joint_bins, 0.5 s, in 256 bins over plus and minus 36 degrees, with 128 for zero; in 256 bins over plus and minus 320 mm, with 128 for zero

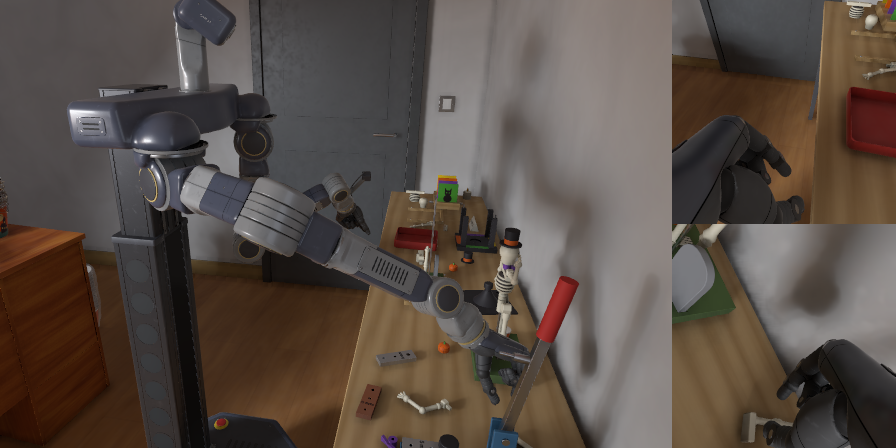R joints 32 89 -125 56 -95 18 -171, 703 -263 84, 20 -20 -96, 90 43 9, 13, tips 15 27 124, 16 66 126, 6 43 74, -10 40 66, -21 39 60. L joints 20 -2 3 119 -33 -88 101, 367 437 105, 55 16 -82, 45 -88 13, 11, tips 15 -28 124, 15 -65 126, 6 -43 74, -10 -40 66, -21 -38 59. Torso joints 607. Base. Camera 520 -967 648, -16 92 -35, 98 18 1

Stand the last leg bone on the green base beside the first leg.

112 125 88 115 87 90 132 33 128 128 128 128 128 128 128 128 128 128 128 128 128 128 128 128 128 128 128 128 128 128 29 128 128 128 128 128 128 128 128 128 128 128 128 128 128 128 128 128 128 128
